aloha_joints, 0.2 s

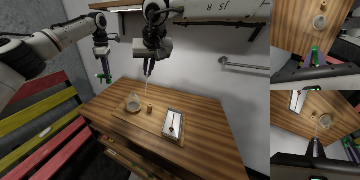R joints 127 7 -104 77 -79 75 -118, 568 24 299, 50 6 -86, -13 99 -1, 11. L joints 107 24 -90 45 96 -106 -55, 603 255 238, 0 0 -100, -97 -22 0, 20. Torso joints 324. Base. Head 10 36. Camera 156 15 488, 79 14 -59, 17 -99 0
[1.869, 0.412, -1.575, 0.791, 1.684, -1.845, -0.952, 0.16, 2.212, 0.119, -1.823, 1.353, -1.382, 1.308, -2.063, 0.08, 0.324, 0.000, 0.000, 0.000, 0.171, 0.633]

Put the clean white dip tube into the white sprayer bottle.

[1.869, 0.413, -1.575, 0.791, 1.684, -1.845, -0.952, 0.00, 2.198, 0.062, -1.765, 1.223, -1.349, 1.323, -2.237, 0.06, 0.324, 0.000, 0.000, 0.000, 0.172, 0.632]
